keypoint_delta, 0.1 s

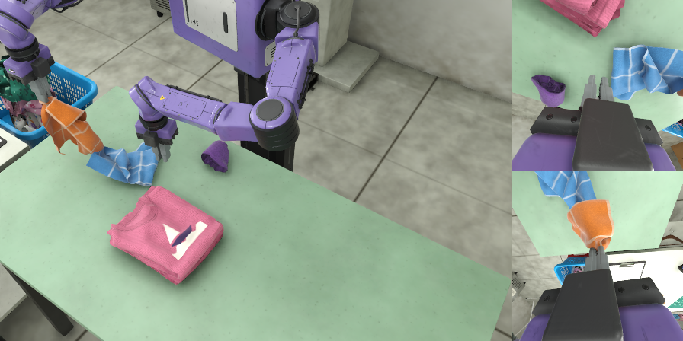R -524 763 895, 0 100 0, -47 0 -88, 2. L -257 948 865, 1 100 0, -96 0 29, 10. Base. Camera 1835, 0 76 65, 100 0 0

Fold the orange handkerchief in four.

R498503502497500496502500504 L471515518502500496493501503 B500500500
